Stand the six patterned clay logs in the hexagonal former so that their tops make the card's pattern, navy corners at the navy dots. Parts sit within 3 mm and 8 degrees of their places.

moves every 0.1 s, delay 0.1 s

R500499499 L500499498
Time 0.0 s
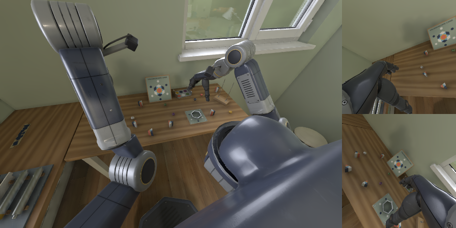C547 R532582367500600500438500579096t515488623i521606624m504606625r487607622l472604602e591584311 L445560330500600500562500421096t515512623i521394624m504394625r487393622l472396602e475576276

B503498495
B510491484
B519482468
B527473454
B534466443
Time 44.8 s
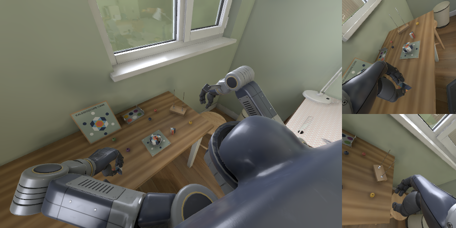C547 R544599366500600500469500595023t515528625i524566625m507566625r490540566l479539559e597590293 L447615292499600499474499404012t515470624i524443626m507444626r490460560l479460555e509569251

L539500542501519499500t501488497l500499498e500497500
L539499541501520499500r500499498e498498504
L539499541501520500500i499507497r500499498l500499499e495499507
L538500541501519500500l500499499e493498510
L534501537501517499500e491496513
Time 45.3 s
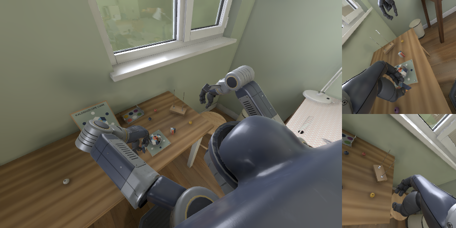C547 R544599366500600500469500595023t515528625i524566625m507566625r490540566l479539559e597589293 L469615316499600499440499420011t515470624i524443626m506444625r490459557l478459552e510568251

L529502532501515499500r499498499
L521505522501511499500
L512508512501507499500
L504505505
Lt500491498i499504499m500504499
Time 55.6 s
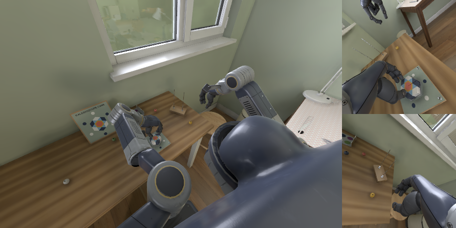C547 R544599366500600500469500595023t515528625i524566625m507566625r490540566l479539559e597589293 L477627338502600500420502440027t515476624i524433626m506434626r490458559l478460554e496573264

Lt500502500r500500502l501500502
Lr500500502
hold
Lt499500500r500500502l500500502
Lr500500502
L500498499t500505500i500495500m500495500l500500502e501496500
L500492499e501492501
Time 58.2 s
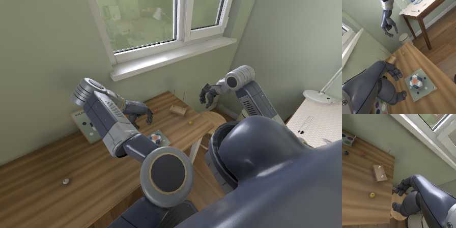C547 R544599366500600500469500595023t515528625i524566625m507566625r490540566l479539559e597589293 L467598330502600500420502440036t515479624i524428626m506428626r490459566l479461560e496559266

done
